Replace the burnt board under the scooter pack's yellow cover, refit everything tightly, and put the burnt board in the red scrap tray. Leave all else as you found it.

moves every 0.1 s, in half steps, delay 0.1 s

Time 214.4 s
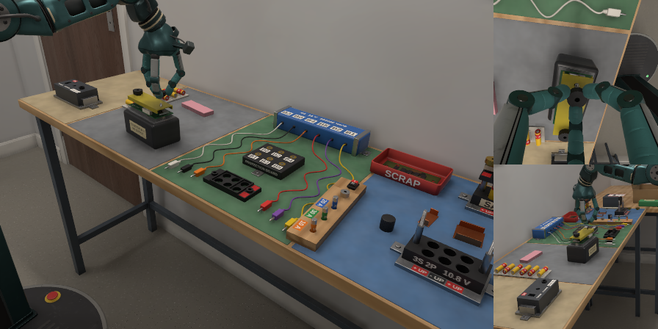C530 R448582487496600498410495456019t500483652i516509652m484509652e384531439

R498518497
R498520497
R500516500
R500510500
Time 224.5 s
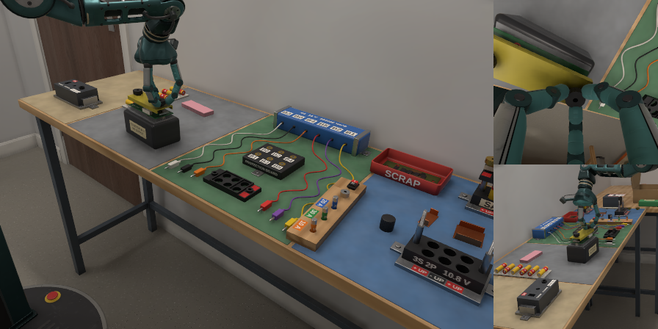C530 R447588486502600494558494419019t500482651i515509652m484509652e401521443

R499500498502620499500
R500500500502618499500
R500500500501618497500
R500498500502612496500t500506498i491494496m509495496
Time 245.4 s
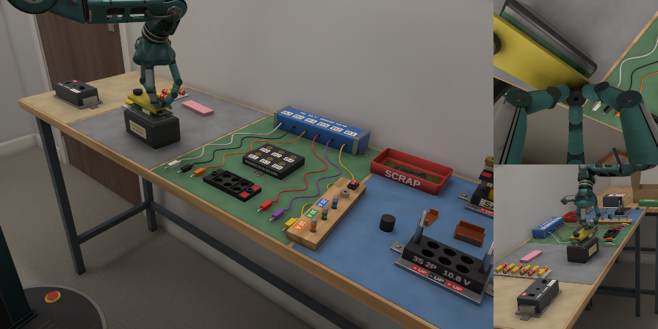C530 R447588486504600495571494430019t500482651i515509652m485509651e401521443

R502502499500618500500
R502500499500618500500
R502500499499620498500
R501502497499620498500
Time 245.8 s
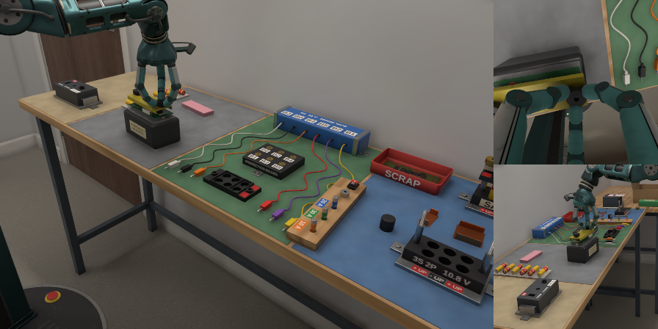C530 R447588486499600494497494400019t500482651i515509652m485509651e391529438

R497500499502594499500m517491490
R499500503502550499500
hold
Rt500513494m515491491
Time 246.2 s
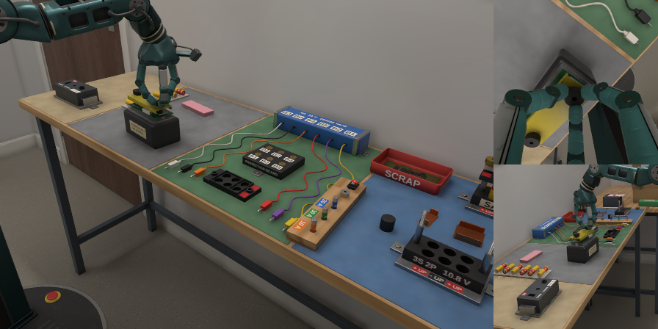C530 R447588486496600496439494421019t500481652i514508651m485509651e385532437

hold
Rt500506497i493496496m508495496
Rt500499500i499500500m501500500
Ri501500500m499500500
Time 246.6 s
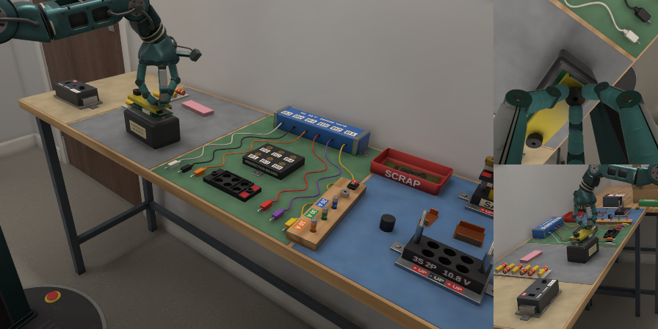C530 R447588486496600496438494422020t500482651i515509652m484509652e384532437

Rt500498500i501500500m499501500
Rt500497500i501501499m499501499
Rt500497500i502501499m498501499
Rt500495500i506504500m495503500
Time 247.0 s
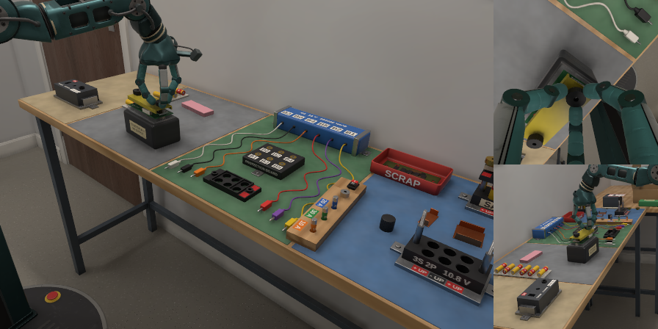C530 R447588486496600496438494422025t500479651i517510651m482510652e385532437

Rt500495501m495503501
Ri505503501
hold
R499488498500498500500t500498500i502501501m498501500
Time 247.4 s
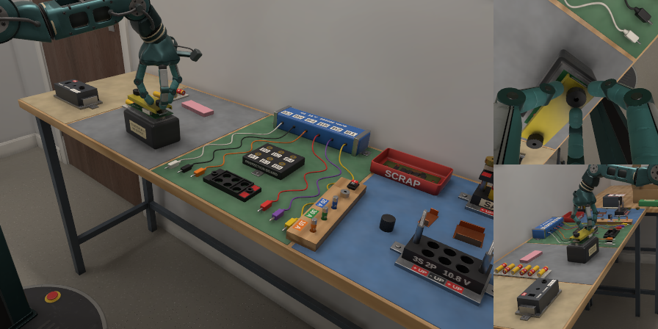C530 R447588486496600496438494422035t500474652i523513652m478513652e385532437

R499468498500496500500
R497458502500488500500
R491462508500476500500
R486474514500466500500
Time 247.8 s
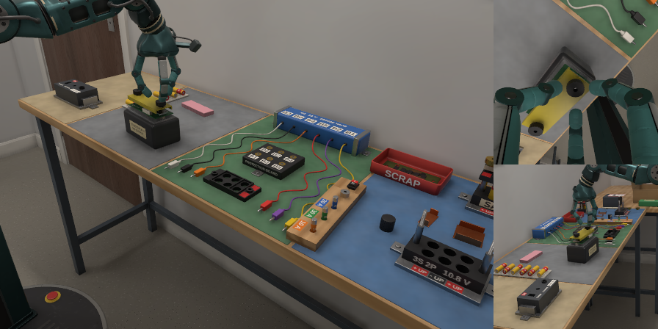C530 R447582487497600495443494418039t500472652i524514653m476514652e385532437

R480482521500462500500
R480490523500462500500
R478492525500462500500
R478496525498462501500
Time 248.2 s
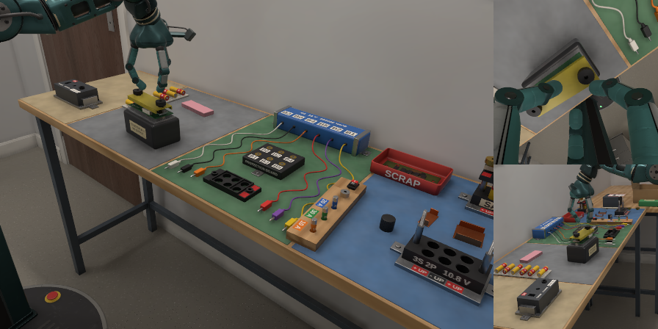C530 R443579490498600495463494407039t500472652i524514653m476514652e385531438

R477496523500462500500
R475498524500462500500
R475500524501462502500
R476500526501462502500
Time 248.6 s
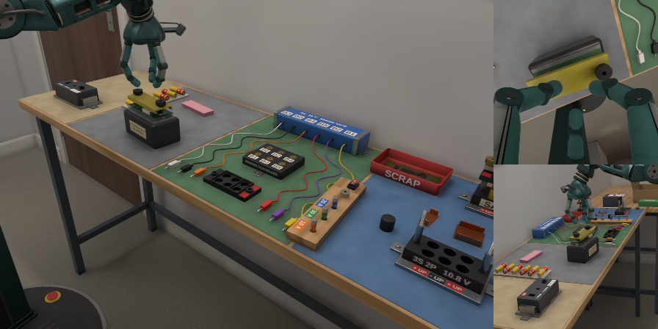C530 R438578496500600494493494400039t500472652i524514653m476514652e386530440

R478500525500464500500
R478500525500464500500
R477500523500462500500
R475502524501462502500
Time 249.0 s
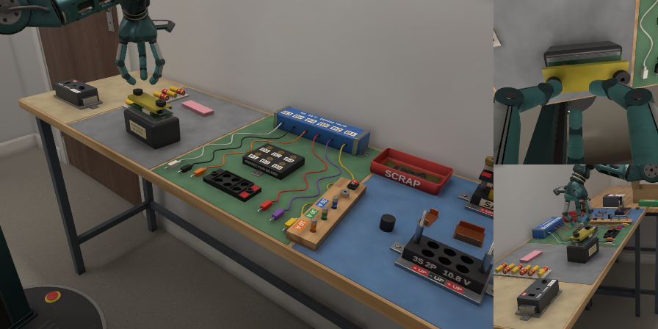C530 R433579501501600494519494402039t500472652i524514653m476514652e387529443

R477504523501462502500
R480510521500466500500
R484518516500470500500
R490516509500478500500
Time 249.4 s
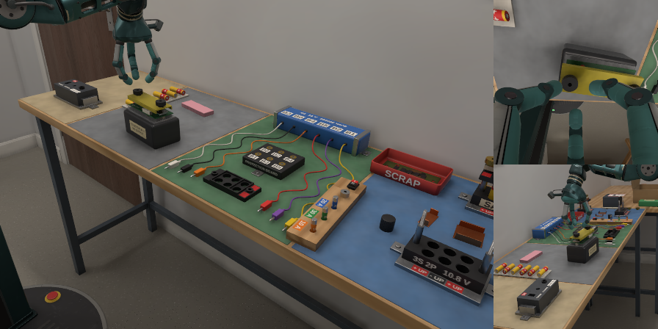C530 R429580505503600495544494410039t500472652i524514653m476514652e387527447

hold
R500502500
hold
hold
R500514500t500502500i497498499m502499500
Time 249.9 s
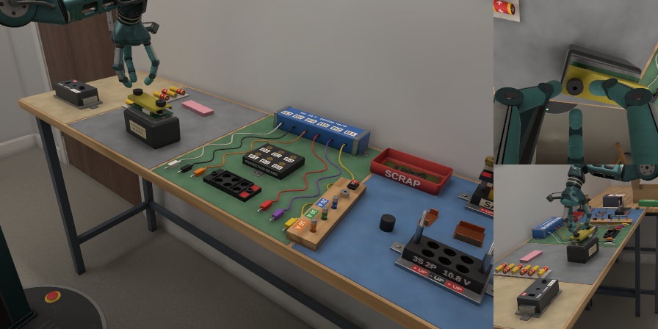C530 R428582506503600495550494414039t500472652i524514653m476514652e388526448

R500528500t500505498i492496497m507496497
R500532500t500501499i497498499m502499499
R502524499501494502500t500499501i502501501m499501501
R502514499501458502500
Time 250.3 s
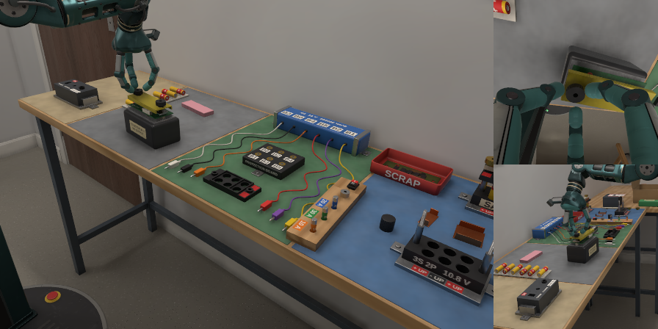C530 R428587506503600495550494414031t500475651i520511651m480512651e388526448

R499506498500420500500t500499501
R500500500500400500500
R500500500500396500500
R500500500500394500500
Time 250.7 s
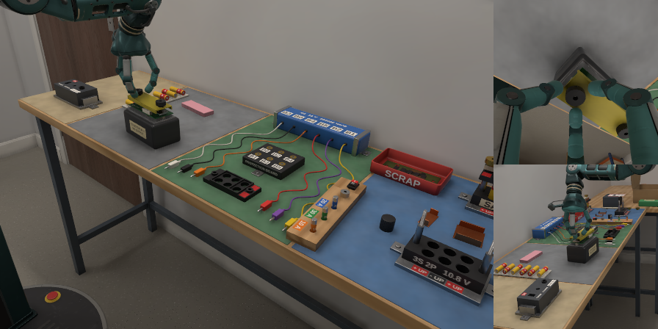C530 R428588506505600497583494444037t500473653i523513653m477513653e393522452

R498500501500394500500
R498498501500394500500
R500498500500396500500
R500500500500396500500
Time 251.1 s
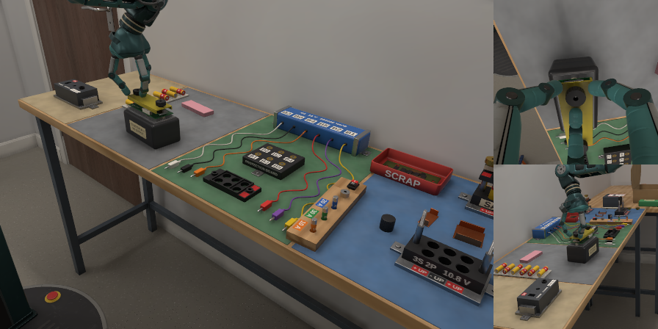C530 R428588506506600501597494525037t500472653i523513653m477513653e399511462

R500500500500394500500
R500500500500394500500
R500500500500402500500
R497500499500436500500
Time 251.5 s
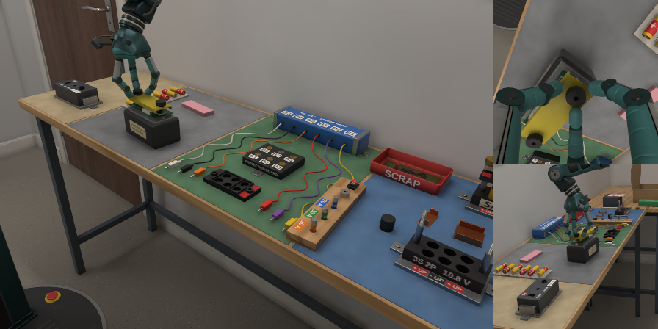C530 R428588506503600505555494584037t500473653i523513653m477513653e399504470

hold
hold
hold
R500500500500500500500t500503500i497498500m503498500
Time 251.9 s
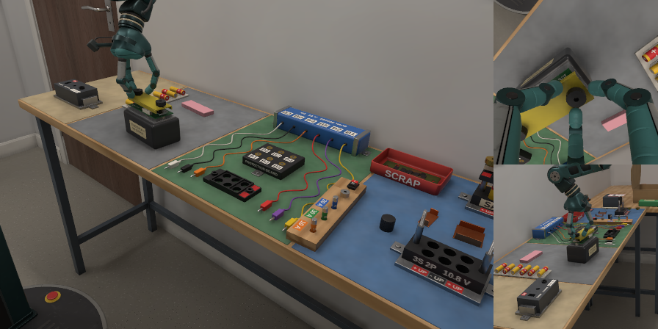C530 R428588506502600506538494592037t500473653i523513653m477513653e396506470

Rt500509500i492496500m508496500
Rt500502499i498499499m502499499
Rt500505497i494497497m506497497
Rt500509495i490494494m510494494
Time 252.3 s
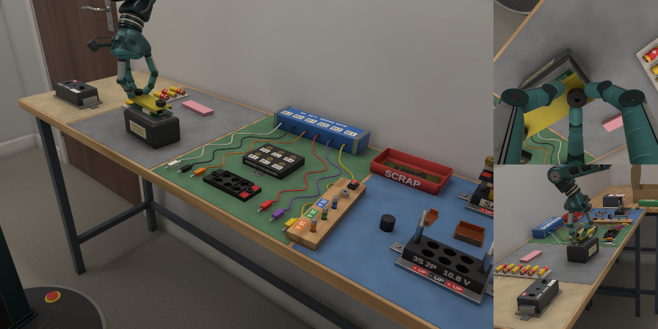C530 R428588506502600505537494593029t500475653i519511652m481511652e396506470

Rt500513494i487492492m514492492
Rt500509496
Rt500508497i487492493m514492493
R502498499500508500500
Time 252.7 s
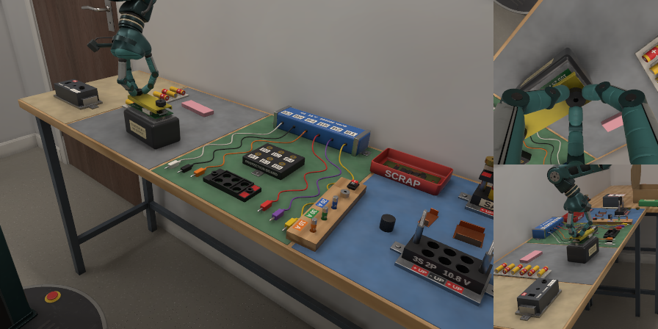C530 R428589506502600505537494593019t500482649i516509650m484509650e396506470

R502498499500544500500
R501498502500584500500
R501498502500608500500
R503498501500614500500
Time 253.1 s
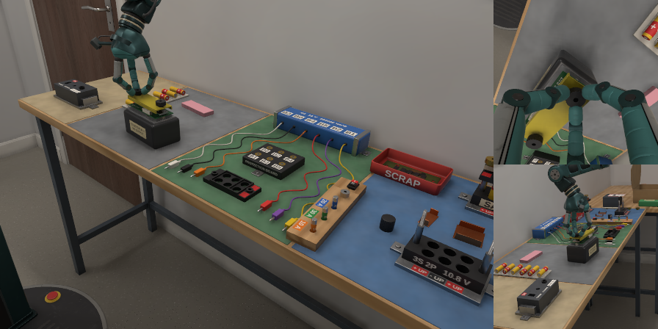C530 R428588506504600504569494572019t500482650i515509650m484509650e399504470

R502498499500614500500
R502500499500616500500
R502500499502616499500
R502500499502614499500
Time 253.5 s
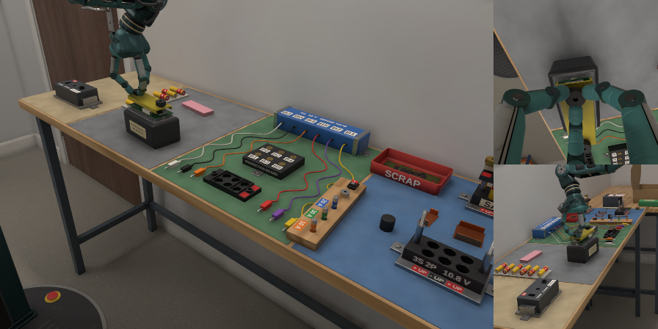C530 R428588506506600499600494500019t500482650i516509650m485509650e398512462

R502500499503614501500
R500500500503614501500
R498500501502614499500t500510496i488494494m512494493
R499500503500614500500
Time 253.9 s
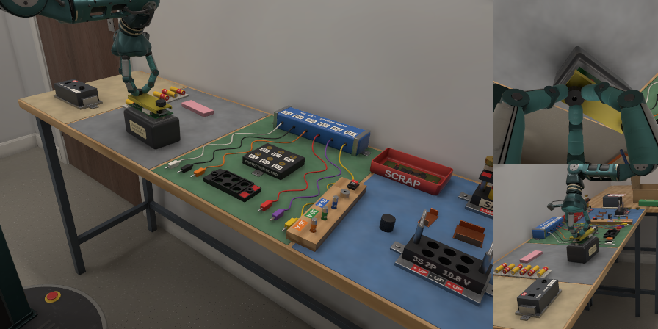C530 R428588506504600496577494436019t500481650i515508650m486508650e392523451

R499500503500614500500
R499500503502614499500
R502502499499614498500
R499502498500608500500
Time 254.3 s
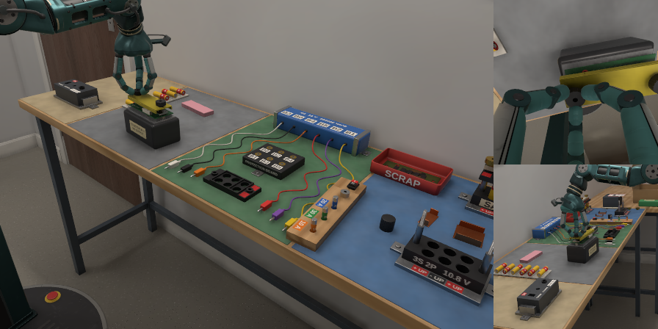C530 R428588506500600494498494400019t500483650i515509650m484509651e383529445

R498500501502570499500t500508496m514492492
R501500502502530499500m514492493
Rt500509496
Rm513493493
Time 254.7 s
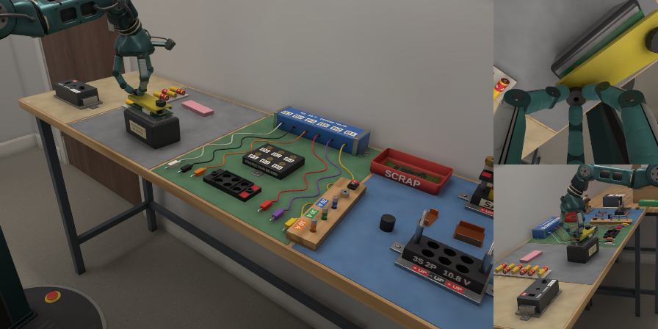C530 R428588506497600495458495409019t500482650i515509650m485509650e379532443

Rt500506497i490495495m510494495
Rt500502499i497498498m504498498
Rt500499500i501500500m499500500
Rt500499500i501501500
Rt500498500i501501500m499501500
Rt500498500i502501500m499501500
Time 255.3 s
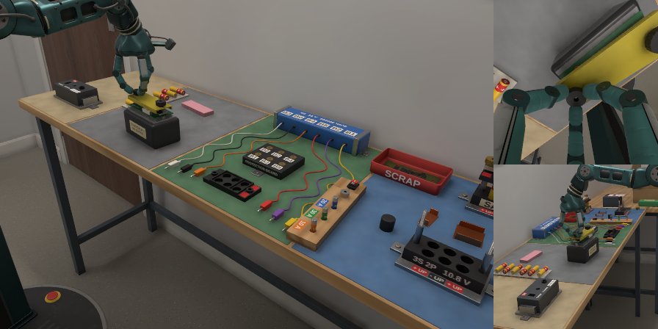C530 R428588506497600495458495409023t500481650i517510651m483510651e379532443

Rt500497500i502501500m498501500
Rt500498500i502501500
Rt500499500
Rt500498501i503501501m498501501
R500496500t500495501i505503501m495503501
R499478498t500489501i510506501m490506501
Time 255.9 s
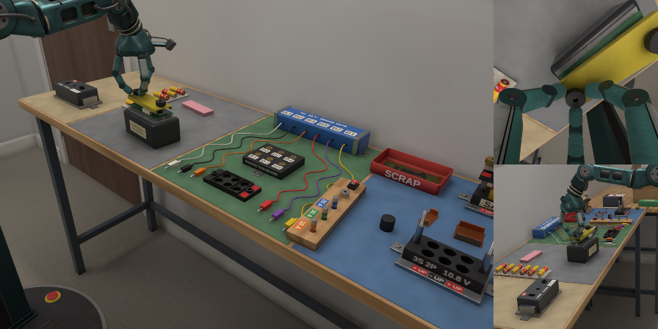C530 R428588506497600495458494410028t500478650i519511651m481511651e379532443

R498456497t500486501i512507501m488507501
R492434491
R482424481
R467434462
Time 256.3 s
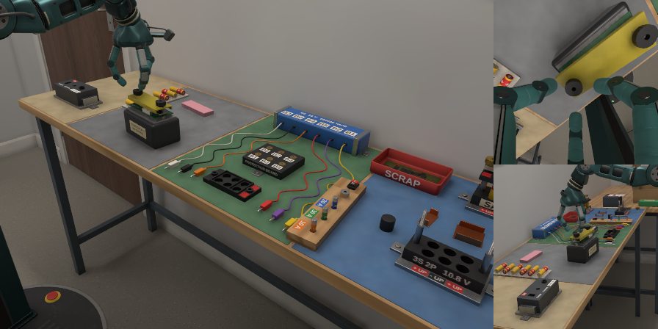C530 R428583506497600495458495410052t500465652i529517652m471517652e379532443

R456454445
R454476442
R460490452
R477498472
